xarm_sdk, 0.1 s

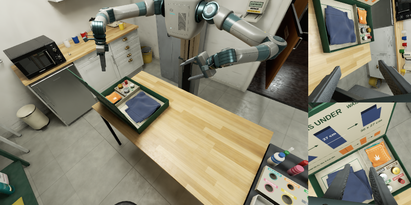R 756 -180 433, 22 -9 -97, -61 -79 -6, 46. L 486 322 432, 1 -79 -61, 0 -61 79, 90. Base. Camera 1126 702 978, -45 -51 -74, -66 74 -11
right.set_servo_cartesian([755.6, -180.2, 432.6, -176.4, -13.3, -38.2])
right.set_gripper_position(303)
left.set_servo_cartesian([485.7, 321.7, 432.3, 127.8, -0.1, 0.3])
left.set_gripper_position(597)
base.move(0.0, 0.0, 0.0)

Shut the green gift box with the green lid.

right.set_servo_cartesian([771.6, -172.7, 450.5, -170.2, -11.5, -47.1])
left.set_servo_cartesian([485.7, 321.9, 432.4, 127.8, -0.1, 0.3])
base.move(-0.1, 0.1, 0.0)
